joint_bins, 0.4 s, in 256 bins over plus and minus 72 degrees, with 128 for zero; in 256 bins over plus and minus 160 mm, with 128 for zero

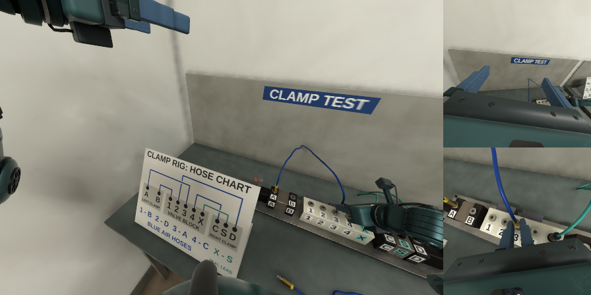R joints 65 105 -100 126 29 -26 61, 369 -446 118, 67 -2 -74, -1 -100 1, 13. L joints 82 32 -26 120 -111 78 28, 441 66 602, 67 -72 -18, -74 -68 -3, 110. Torso joints 455. Base. Camera 117 -8 579, 81 -7 -58, -9 -100 0

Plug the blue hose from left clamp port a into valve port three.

129 127 125 127 123 129 132 0 128 128 128 128 128 128 128 255 128 128 128 128
